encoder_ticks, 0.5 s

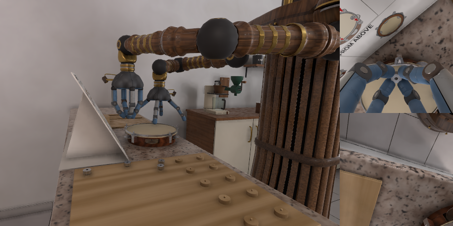R joints 76 87 -100 132 81 -83 -7, 497 -342 909, 1 3 -100, 45 89 4, 195, tips 0 -137 159, 138 0 162, 0 139 161, -138 0 162. L joints -1 85 -84 72 84 -94 168, 692 -193 975, -1 0 -100, 10 -99 -1, 15, tips 0 17 178, 17 0 178, 0 -17 178, -17 0 178. Torso joints 293. Base. Camera 864 655 1121, -39 -91 -16, -92 39 3
2917,3037,911,3546,2971,1107,1966,195,0,-137,159,138,0,162,0,139,161,-138,0,162,2034,3016,1091,2862,3000,976,3961,15,0,17,178,17,0,178,0,-17,178,-17,0,178,293,0,0,2048

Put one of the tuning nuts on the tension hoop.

2901,3042,904,3541,2969,1094,1980,195,0,-138,159,139,0,162,-1,135,163,-138,0,162,2027,3015,1094,2859,2996,979,3962,0,0,14,177,11,0,176,-1,-11,176,-10,1,176,293,0,0,2048
